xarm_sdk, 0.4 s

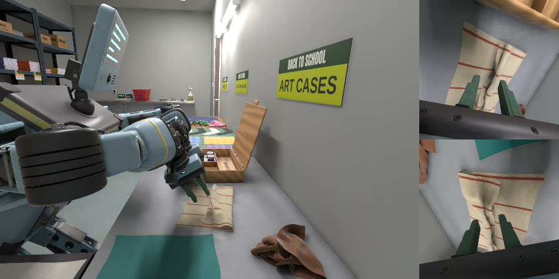R 541 -133 72, 49 13 -86, -87 -1 -49, 34. L 545 -12 66, 48 -10 -87, 87 1 48, 34. Base. Camera 524 -751 398, 7 97 -23, 100 -6 2
right.set_servo_cartesian([540.6, -133.2, 72.2, -150.3, 6.1, -86.1])
right.set_gripper_position(265)
left.set_servo_cartesian([545.2, -12.3, 66.2, 150.9, 5.4, 87.6])
left.set_gripper_position(259)
base.move(0.0, 0.0, 0.0)

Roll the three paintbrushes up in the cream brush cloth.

right.set_servo_cartesian([536.3, -137.8, 84.4, -164.4, 5.8, -87.9])
left.set_servo_cartesian([537.6, -6.6, 80.1, 164.9, 5.0, 88.8])
base.move(0.1, 0.1, 0.0)
